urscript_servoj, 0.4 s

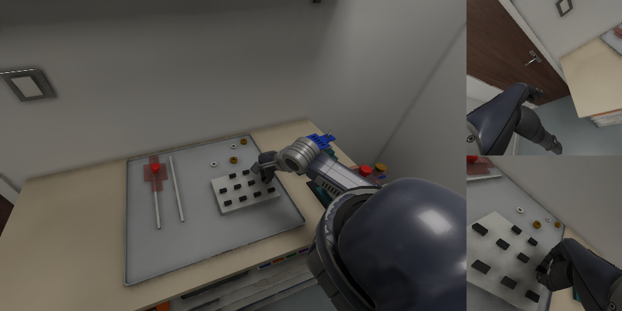R joints 98 59 -95 110 42 -63 29, 427 -403 46, 0 0 -100, 97 -25 0, 2, tips 15 34 124, 16 60 125, 6 43 75, -10 40 66, -22 39 60. L joints 94 88 -44 98 92 -99 4, 368 451 346, 0 0 -100, -100 0 0, 96, tips 15 12 123, 21 -106 124, 4 -106 125, -13 -107 122, -28 -104 102. Torso joints 602. Base. Head -34 44. Camera 100 -46 608, 59 -41 -70, -57 -83 0
servoj([1.7149, 1.0339, -1.6539, 1.9149, 0.7384, -1.0940, 0.5086]) # right
rq_move(248) # right
set_thumb([0.015, 0.034, 0.124]) # right
set_index([0.016, 0.060, 0.125]) # right
set_middle([0.006, 0.043, 0.075]) # right
set_ring([-0.010, 0.040, 0.066]) # right
set_little([-0.022, 0.039, 0.060]) # right
servoj([1.6374, 1.5421, -0.7632, 1.7108, 1.6118, -1.7314, 0.0745]) # left
rq_move(0) # left
set_thumb([0.015, 0.012, 0.123]) # left
set_index([0.021, -0.106, 0.124]) # left
set_middle([0.004, -0.106, 0.125]) # left
set_ring([-0.013, -0.107, 0.122]) # left
set_little([-0.028, -0.104, 0.102]) # left
set_torso([0.602])
set_base([0.000, 0.000, 0.0000])
set_head([-0.6005, 0.7678])

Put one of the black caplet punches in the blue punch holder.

servoj([1.7122, 1.0459, -1.6360, 1.9272, 0.7547, -1.1116, 0.5099]) # right
rq_move(254) # right
set_thumb([0.016, 0.042, 0.123]) # right
set_index([0.017, 0.053, 0.124]) # right
set_middle([0.006, 0.043, 0.073]) # right
set_ring([-0.010, 0.040, 0.065]) # right
set_little([-0.021, 0.039, 0.059]) # right
